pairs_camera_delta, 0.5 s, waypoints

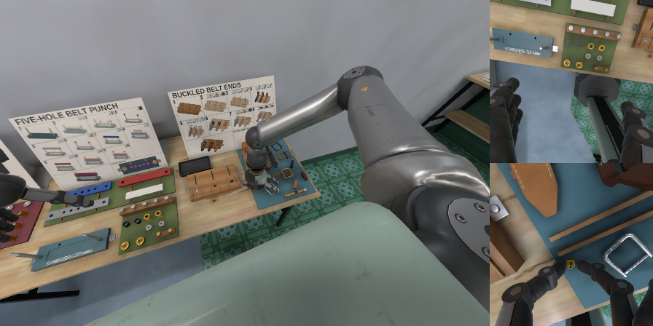R 49 114 760, 3 59 81, 100 2 -6, 14, tips 0 -17 145, 23 102 129, 0 15 147, -23 102 129. L -443 115 364, 0 59 81, 93 -30 22, 126, tips 0 76 145, 23 -74 147, 0 -74 147, -23 -74 147. Base. Head -22 54. Camera 710, 0 -59 -81

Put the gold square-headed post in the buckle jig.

R: position x=+0 y=+0 z=+0 rotation rx=+0.1 ry=+0.0 rz=+0.0 grip=-11 thumb thumb_x=+0 thumb_y=+4 thumb_z=+0 index index_x=+0 index_y=+0 index_z=+0 middle middle_x=+0 middle_y=-6 middle_z=+0 ring ring_x=+0 ring_y=+0 ring_z=+0 | L: position x=+0 y=+0 z=+0 | base forward=+0 left=+0 turn_left=+0.0 | head pan=+0.1 tilt=+0.1
